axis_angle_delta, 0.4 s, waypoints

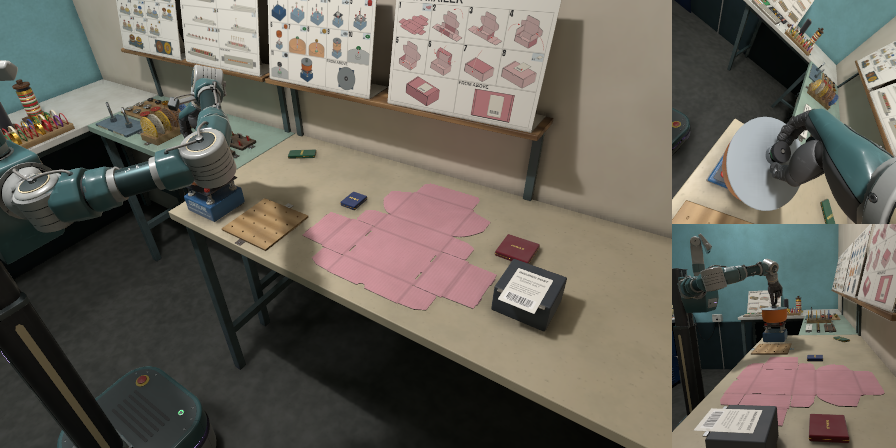R 519 -57 230, 1 0 -100, 4 100 0, 35, tips 15 21 125, 23 72 125, 6 72 126, -10 40 66, -21 39 59. Base. Camera -202 -1177 834, 60 53 -60, 60 -79 -9

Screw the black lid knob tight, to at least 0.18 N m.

position: 0.0 0.1 0.0; rotation: 0.00 0.01 1.00 54.1; gripper: 3.6; thumb: 0.0 -0.1 0.0; index: 0.0 0.0 0.0; middle: 0.0 -0.1 0.0; ring: 0.0 0.0 0.0; little: 0.0 0.0 0.0
